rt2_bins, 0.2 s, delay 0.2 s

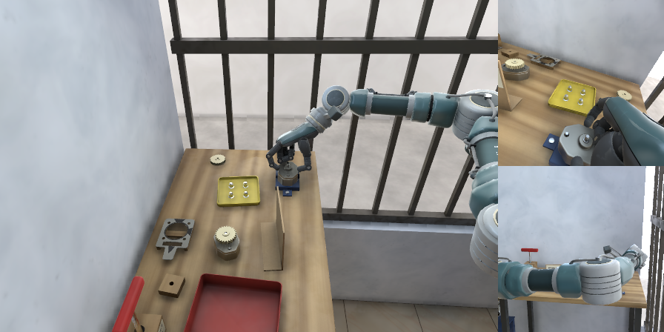R 262 -607 37, 22 37 -90, 93 -36 8, 29, tips 15 18 107, 16 78 108, 7 45 62, -10 44 56, -22 42 51. Base. Camera 554 82 621, -21 -77 -60, -96 28 -3

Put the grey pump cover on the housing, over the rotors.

0 128 128 128 128 128 128 172 129 127 128 127 131 131 128 128 128 128 128 128 128 128 128 128 128 128
